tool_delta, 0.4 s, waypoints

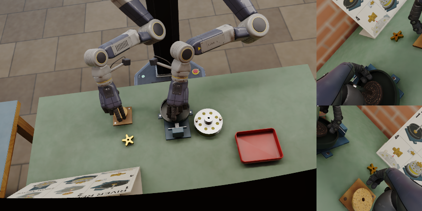R -250 975 543, 0 100 0, 30 0 -95, 64, tips 15 8 124, 24 87 125, 6 86 125, -10 40 66, -21 39 60. L -26 967 535, 0 100 0, 22 0 98, 65, tips 15 -6 124, 24 -86 126, 6 -87 125, -10 -40 66, -22 -39 60. Base. Camera 1023, -8 87 49, 100 9 0

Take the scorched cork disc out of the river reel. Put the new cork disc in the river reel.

R499500521500500500501t500500500i500500500m500500500r500500500l500500500 L500500500500500500501t500499500m500500500r500500499l500500500 B500500500
